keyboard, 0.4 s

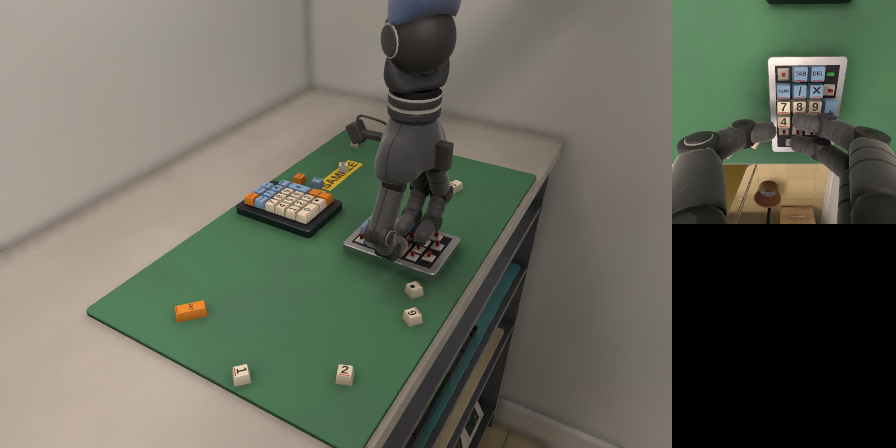R 86 420 588, 0 100 -1, 58 1 81, 17, tips 0 -21 159, 15 19 160, -15 18 160. Base. Camera 458, -1 55 83, 100 1 0

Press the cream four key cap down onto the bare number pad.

> d1 r7 s1 z3
